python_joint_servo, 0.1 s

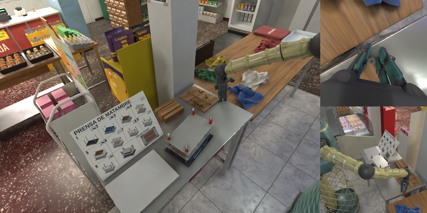R joints 93 58 53 77 95 66 -28, 743 -599 883, -13 -12 -98, -72 70 1, 23. Torso joints 827. Base. Camera 275 301 1722, 59 -43 -69, -65 -76 -8
arm.servo_j([1.619, 1.010, 0.931, 1.347, 1.664, 1.157, -0.485])
arm.gripper.move(0.023)
torso.move(0.827)
base.move(0.000, 0.000, 0.000)

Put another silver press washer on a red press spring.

arm.servo_j([1.628, 1.014, 0.931, 1.353, 1.664, 1.164, -0.485])
arm.gripper.move(0.015)
